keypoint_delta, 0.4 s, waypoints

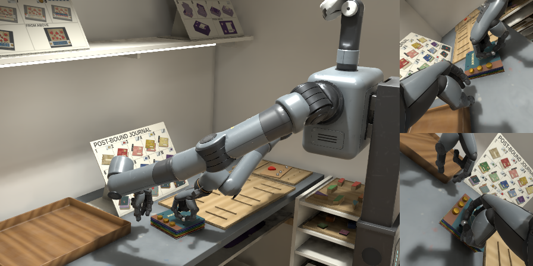R -33 752 1552, -3 100 2, -77 -4 64, 2, tips 17 32 107, 25 55 110, 6 45 65, -13 42 58. L -176 722 1519, 0 100 0, -37 0 -93, 29, tips 17 -24 124, 26 -70 125, 6 -70 124, -13 -40 67. Base. Camera 806, 1 27 96, 100 -3 0

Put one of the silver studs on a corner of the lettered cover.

R500505500496500503503501497t501505498i500496498m500500500r500500500 L500500500499499496502499505t500500500i501499500m500500501r500500499 B500500500
